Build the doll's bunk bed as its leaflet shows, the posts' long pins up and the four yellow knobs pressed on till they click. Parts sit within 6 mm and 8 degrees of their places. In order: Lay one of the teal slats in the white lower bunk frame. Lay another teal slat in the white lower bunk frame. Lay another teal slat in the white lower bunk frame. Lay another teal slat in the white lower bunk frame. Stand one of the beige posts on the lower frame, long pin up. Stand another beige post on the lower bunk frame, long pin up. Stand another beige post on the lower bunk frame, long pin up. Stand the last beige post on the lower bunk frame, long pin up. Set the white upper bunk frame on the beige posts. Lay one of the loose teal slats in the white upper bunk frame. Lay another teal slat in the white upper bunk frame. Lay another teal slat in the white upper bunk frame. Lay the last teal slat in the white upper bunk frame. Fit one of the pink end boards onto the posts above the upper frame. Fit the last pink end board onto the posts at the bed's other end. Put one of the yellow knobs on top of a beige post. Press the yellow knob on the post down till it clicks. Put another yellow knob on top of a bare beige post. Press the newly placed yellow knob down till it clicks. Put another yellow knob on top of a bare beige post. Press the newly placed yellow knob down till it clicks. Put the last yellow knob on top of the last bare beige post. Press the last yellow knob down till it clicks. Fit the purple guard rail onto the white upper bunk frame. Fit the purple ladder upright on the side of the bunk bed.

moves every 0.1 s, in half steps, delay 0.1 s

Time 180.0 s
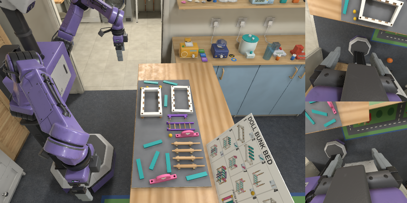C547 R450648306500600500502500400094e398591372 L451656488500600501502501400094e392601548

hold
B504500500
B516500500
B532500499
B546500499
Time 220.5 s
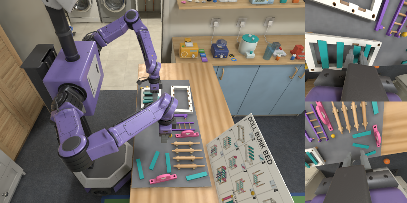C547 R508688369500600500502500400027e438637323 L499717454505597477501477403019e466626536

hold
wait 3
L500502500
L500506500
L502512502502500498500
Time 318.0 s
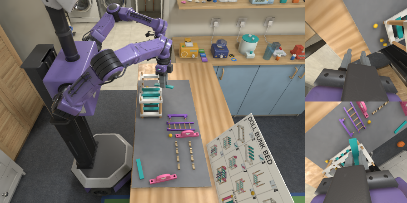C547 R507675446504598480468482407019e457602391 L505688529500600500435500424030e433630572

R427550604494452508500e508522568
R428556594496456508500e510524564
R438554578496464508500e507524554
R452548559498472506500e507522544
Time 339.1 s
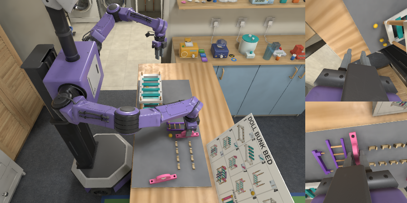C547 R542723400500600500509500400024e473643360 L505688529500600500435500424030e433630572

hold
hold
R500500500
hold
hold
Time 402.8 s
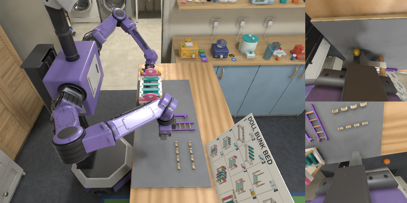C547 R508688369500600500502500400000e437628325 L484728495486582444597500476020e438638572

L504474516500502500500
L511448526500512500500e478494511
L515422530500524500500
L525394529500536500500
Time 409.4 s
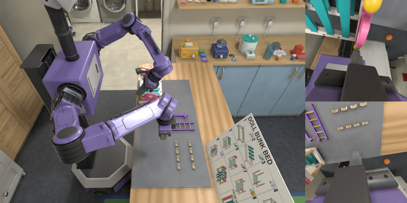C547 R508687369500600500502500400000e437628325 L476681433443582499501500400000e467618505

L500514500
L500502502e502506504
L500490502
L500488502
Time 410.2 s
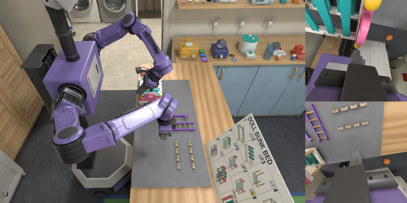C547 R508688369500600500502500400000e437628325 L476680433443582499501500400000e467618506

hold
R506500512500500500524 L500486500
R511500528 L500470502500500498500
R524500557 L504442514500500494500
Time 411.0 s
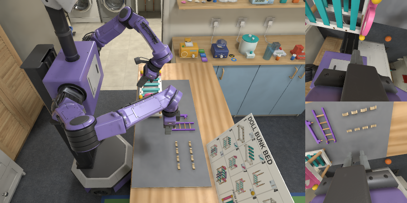C547 R515688385500600500502500400024e448622336 L479667441450587499502500400000e462610513

R560500640e585482606 L542480641501500478500e465482611
R560500640e579490614 L542494647501502480500e465494613
R560500640e573498618 L542500647501502480500e463502611
R560502640e569506624 L542502647502502482500e459508607
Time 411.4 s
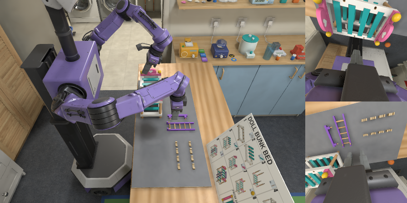C547 R524688406499600499502499400024e461619353 L485664463460592499501499400000e457608531

R560506638e563516628 L542504647502500482500e457514603
R558524633e557532627 L544504649501500480500e455520597
R553548623e549546621 L544504649501500480500e452526593
R541582597e543560597 L544504649501500480500e450530587
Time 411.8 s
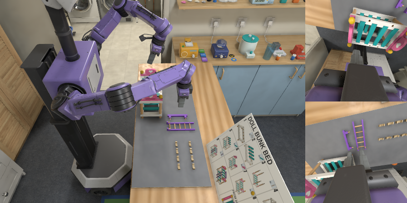C547 R534690427499600499502500400024e471623373 L492664486470595499502499400000e450611547

R530610569e534566571 L542502647501500480500e452534581
R517624540e525566541 L542504647503500480500e452538575
R508626518e521562521 L542508645503500480500e454544571
R502612504e514554510 L542526641503500478500e456554569
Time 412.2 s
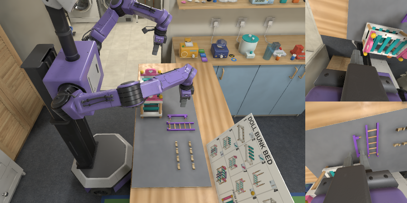C547 R537708436499600500502500400024e475633383 L499665509481598499502499400000e442616559

R500594500e510546506 L540546633501500478500e458564567
R500568498 L533576607501500478500
R500546500 L524596575501500478500
L515600544502500482500
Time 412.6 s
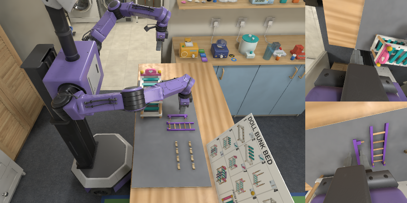C547 R537721436500600500502500400024e477640384 L504674527492600499502499400000e436626569

R500512498 L509590520502500484500
L504566508
L502546502502500492500
hold
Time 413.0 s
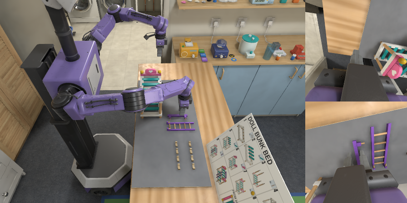C547 R537722436500600500502500400024e477640384 L506686529499600500502500400000e434632572

hold
L500504500
hold
hold
R498510500500502500500
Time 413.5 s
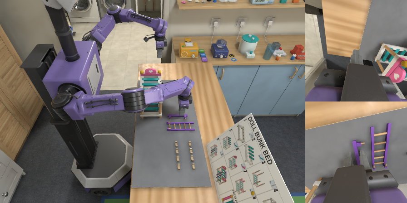C547 R537722436500600500502500400024e477640384 L506688529500600500502500400000e434633572

R498520500
R496532500
R498536500
R500534500
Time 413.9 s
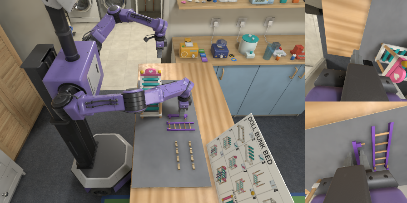C547 R537726436500600500501500400024e477642384 L506688529500600500502500400000e434633572

R500526500
R500516498
R500508498
hold
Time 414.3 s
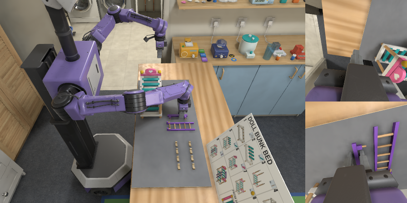C547 R537729436500600500501500400024e478644385 L506688529500600500502500400000e434633572

R500500500500500500476
R500500500
hold
hold
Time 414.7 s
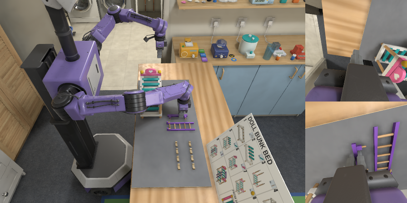C547 R537730436500600500501500400011e478644385 L506688529500600500502500400000e434633572

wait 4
R500488500 L502494488498502500528
R500472500502502500500 L505486472496504500500
R506446502512506500500 L510468444490510500500e526484481
R510426502522512499500 L516452418486514502500e539478471
R520408501534516497500e490470438 L521438393482518502500
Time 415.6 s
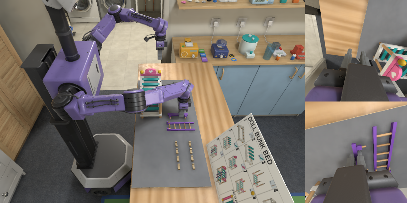C547 R537725436500600503499503400011e477640382 L507685525500600497499497400028e437631570

R530398501542520495500e488474430 L525430377480520503500
R536394499546520495500e486480430 L524426367478522503500
R538394499546522495500e484482436 L524424365476522503500
R532394499546522493500e480482433 L524424365476522503500
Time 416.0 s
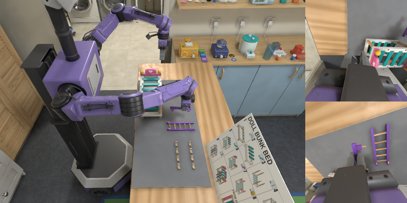C547 R542709436504597524490524403011e475636372 L510674506497599487488487402028e446625562

R524392499546522491500e476482429 L526424367476522503500
R510392500546522491500 L524424365476522503500
R496392498546522489500 L524422365478522505500
R480392497546522489500 L524422365478522505500
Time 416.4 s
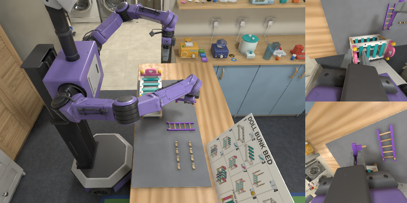C547 R545693436513588545480547414011e470633360 L515662485493597475477474406028e455620549

R466392495546522487500 L524422367478522507500e553482395
R450392493546522485500e433484398 L522424367476522507500e551490389
R438392494544520485500e425488400 L522426367476522507500e549498381
R430396494542520485500e422490408 L518440367476524507500
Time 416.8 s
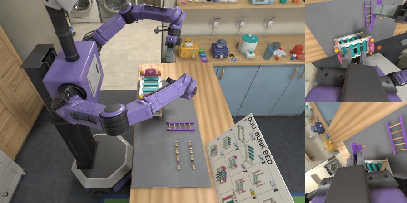C547 R540676436526573563475568431011e461630345 L518650464485593466467463413028e463617532

R428402496538518485500e424494420 L513456374478522507500
R436416496534516487500 L501490396482518506500
R446430497528512489500 L494518424486512504500
R462450499520508493500 L491534454
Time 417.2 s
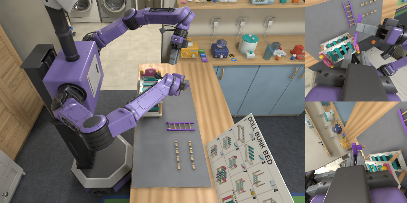C547 R530661434538557573475582449011e449628333 L520644445477588458459453422028e468619516

R474466501514506496500 L493532476
L496520490498502500500
hold
hold
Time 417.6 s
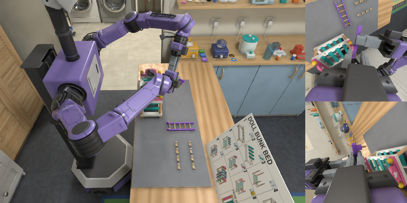C547 R526655434542550576475587456011e446628331 L519649441476587456458450424028e469621516

hold
hold
hold
L498510496
L496522490502500502500
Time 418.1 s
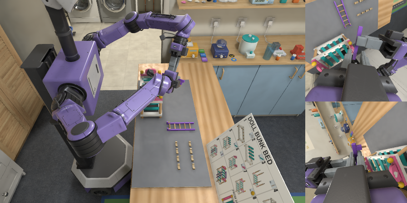C547 R525655434542550576475587457011e446628331 L519649441476587457458450424028e469621516

L492534482
L489540480
L489538480
L492530486
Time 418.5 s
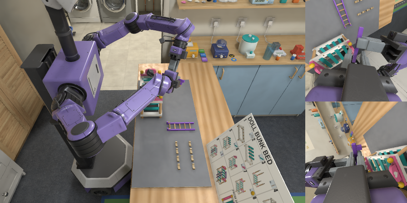C547 R526655434542550576475587457011e446628331 L518654438475587457458450424028e469622516

L494518492
hold
hold
L500502500500498500472
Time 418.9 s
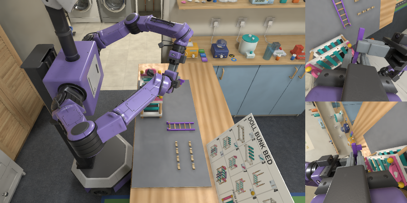C547 R525655434542550576475587457011e446628331 L517657437475587457458450424028e469623516

hold
L500500500
R500498500 L500500500500500500500
hold
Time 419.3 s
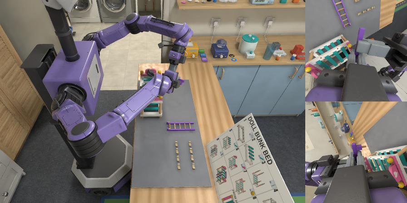C547 R525655434542550576475587456011e446629331 L517657437475587457458450424011e469623516

hold
hold
hold
R500498500500500500512
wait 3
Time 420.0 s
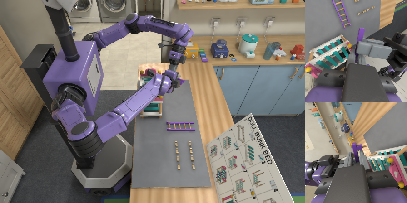C547 R526655434542550576475587456023e446628331 L517657437475587457458450424011e469623516

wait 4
R494494492
R487488480
R477478461496498502500
R468474441490496504500
R464484427480490509500 L498502504500504498500
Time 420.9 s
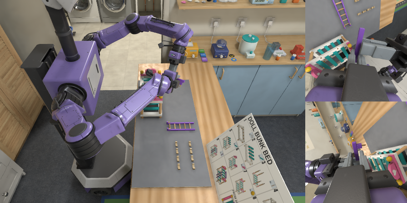C547 R523653431542551575475586456023e442629328 L517657437475587457458450424011e469623516

R466504419470484513500 L496506508502508496500
R470528417464480515500 L493512520506518494500
R474544417460478517500 L487518528510528490500
R478556417458478517500e498504496 L483524538514536488500e502506510
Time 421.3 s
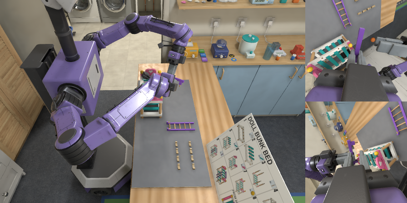C547 R518654418533564570474577442023e437630325 L516658438475588460453452426011e469623517

R480558417456478517500 L481526543516542486500
R480562415456478515500 L481530547518544486500
R480562415456478515500 L481530549518546484500
R480562415456478513500 L481530549518546484500
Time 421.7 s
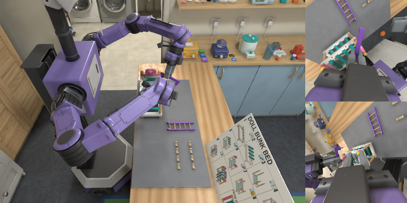C547 R515663405519580557477560424023e437630325 L513663445474593473434462435011e469624520

R482562414456478513500 L481528547516546484500
R482560412454478509500 L483528546514546482500
R484560412454478507500e504502502 L483528544509546480500e495510538
R484560412454478507500e502504500 L483528544507546478500e495516546
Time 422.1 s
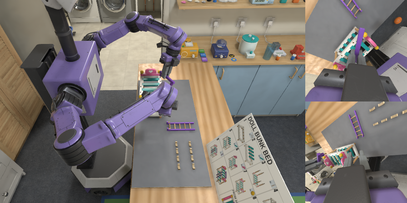C547 R512673392509592539483540410023e437630325 L510667452478597487417474451011e468624524

R484558414454478505500e502508498 L483528544507546478500
R486554418456480505500 L485530544507546478500
R486550424460480505500 L487532542507546478500
R488542434466484505500 L489538536507544480500
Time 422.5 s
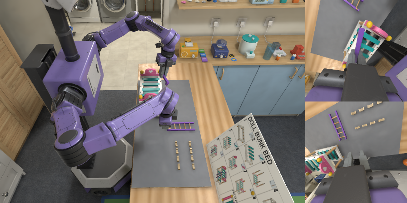C547 R510681379503599517494517402023e437631324 L508672459488599495405487473011e467627532

R491534446472486503500 L491542530506540482500
R493524462480490503500 L493550522504534484500
R495516474486494502500 L494552514502526488500e501538528
R498508486 L498546508502516492500e502532518
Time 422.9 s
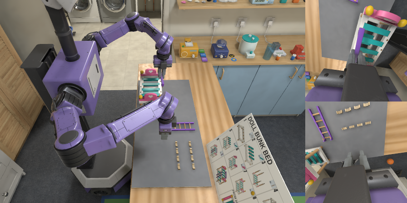C547 R508687371500600503501503400023e437631324 L507679464497600499400497494011e467631538

L500536504e504526508
R500502498498500500500 L500522502
hold
R500500500
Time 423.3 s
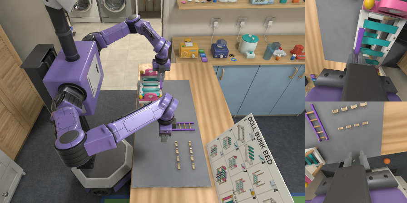C547 R508687369500600500501500400023e437631324 L507684464500600500400500499011e467634539

hold
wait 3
L500500500
L500504500502500500500
L500508500
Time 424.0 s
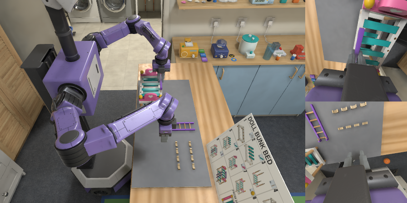C547 R508687369500600500501500400023e437631324 L506685464500600500400500499011e467634539

L500512500
L500512500
L500514500
L500514500
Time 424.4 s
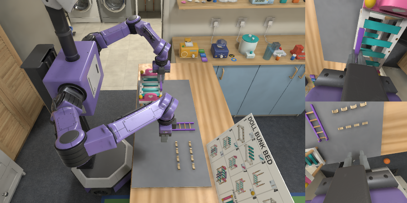C547 R508687369500600500501500400023e437631324 L507687464500600501400500499011e468635538

L500514500
L500514500
L500514500
L500512500
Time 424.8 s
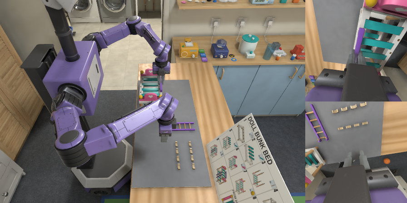C547 R508687369500600500501500400023e437631324 L507689464500600501400500499011e468636538

hold
hold
hold
L502500500500500500500
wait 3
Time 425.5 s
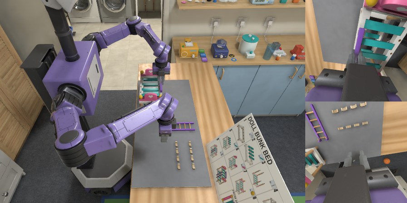C547 R508687369500600500501500400023e437631324 L507689464500600501400500499011e468636538

L500500500500500500510
hold
hold
hold
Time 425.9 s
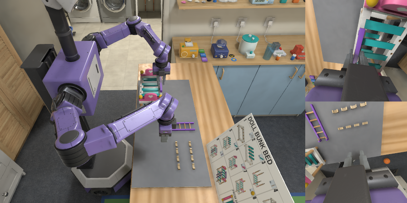C547 R508687369500600500501500400023e437631324 L507689464500600501400500499021e468636538

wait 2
R506506510500500500540 L498492502
R515514524500500500540 L498480502
R531526549500500500531 L500454506500494500500
R546538573 L506436514500488500500
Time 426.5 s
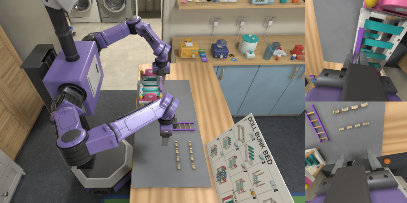C547 R510689372500600500501500400066e440630326 L507686464500600501400500498021e467634538

R561550594 L523438541498476500500e482470516
R569558608 L542456571498466500500e479482531
R575562616 L557482601500458500500e477502545
R577564620 L563504616500456500500
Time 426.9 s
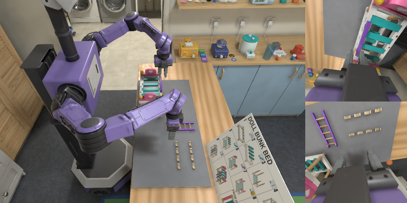C547 R520697387499600500501500400066e454628338 L512678473500600501401500483021e464630542

R577566620e591528604 L555516627500454500500
R575566618e583538608 L542524633500454500500
R569570612e573546608 L520524638500454500500
R561574600e561550602 L500526640500454500500
